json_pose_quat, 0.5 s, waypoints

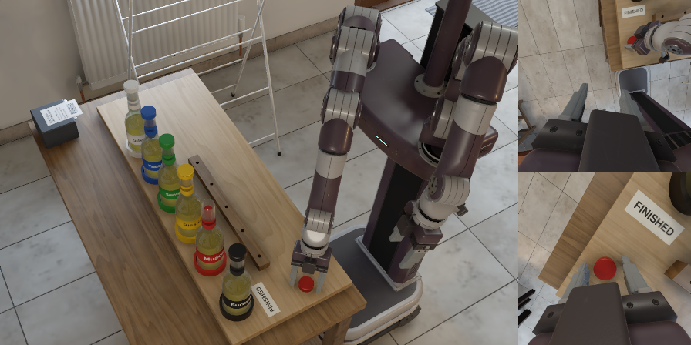R 422 188 45, 18 18 -97, 71 -71 0, 60. L 305 347 336, 19 -8 -98, -35 -94 1, 60. Base. Camera 986 795 1478, -35 -53 -77, -86 51 4
{"right": {"position": [0.422, 0.188, 0.045], "rotation": [0.051, -0.916, -0.380, -0.119], "gripper": 0.060}, "left": {"position": [0.305, 0.347, 0.336], "rotation": [0.022, 0.979, -0.177, 0.100], "gripper": 0.060}, "base": [0.000, 0.000, 0.000]}

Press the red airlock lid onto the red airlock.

{"right": {"position": [0.421, 0.187, 0.041], "rotation": [0.055, -0.916, -0.380, -0.121], "gripper": 0.020}}
